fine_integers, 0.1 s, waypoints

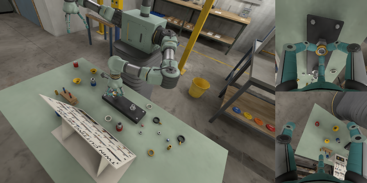R 345 -350 310, 0 0 -100, 0 100 0, 142, tips 0 -82 147, 71 41 147, -71 41 147. L 446 133 62, 0 0 -100, -77 -64 0, 28, tips 0 23 131, 19 -10 131, -19 -9 131. Base. Camera 863 527 685, -62 -34 -71, -60 79 13
34489,-35022,31017,12,31407,-41,14210,0,-8183,14668,7072,4081,14673,-7070,4081,14674,44578,13287,6245,28410,-13318,2,2771,0,2331,13145,1858,-985,13098,-1906,-933,13101,0,0,0

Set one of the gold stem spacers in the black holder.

34527,-35085,30982,14,31444,1,14210,0,-8180,14669,7068,4079,14675,-7068,4079,14675,44571,13290,4969,28431,-13269,-19,1304,0,1723,12846,1010,-511,12618,-1103,-497,12647,6,14,-3
